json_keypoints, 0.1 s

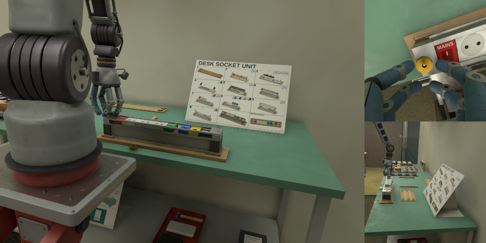R 606 100 100, -7 2 -100, -29 -96 0, 32, tips 18 -24 146, 18 24 147, -18 13 144, -18 -14 144. Base. Camera -65 -368 322, 91 27 -30, 30 -95 4
{"arm": {"points": [614.4, 97.8, 219.7, 613.8, 125.2, 100.1, 598.7, 75.8, 100.0], "thumb": [18.1, -24.0, 146.3], "index": [18.4, 23.6, 146.8], "middle": [-18.4, 13.3, 143.8], "ring": [-18.4, -13.6, 143.8]}, "base": [0.0, 0.0, 0.000]}

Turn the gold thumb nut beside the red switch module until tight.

{"arm": {"points": [614.9, 93.2, 219.7, 599.8, 117.3, 100.0, 613.3, 65.1, 100.0], "thumb": [18.1, -24.9, 146.3], "index": [18.4, 24.3, 146.8], "middle": [-18.4, 23.2, 146.3], "ring": [-18.4, -22.5, 146.1]}}
